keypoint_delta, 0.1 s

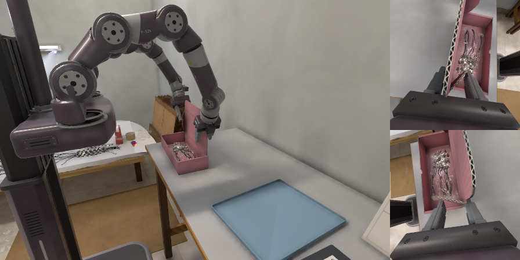R 23 349 873, -16 85 51, 94 -3 34, 46. L -65 345 1148, 23 83 -51, -93 3 -37, 46. Base. Camera 503, -1 34 94, 100 3 0

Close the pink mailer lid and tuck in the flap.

R489500501490500495506501503 L493502488475504498517504513 B500500500
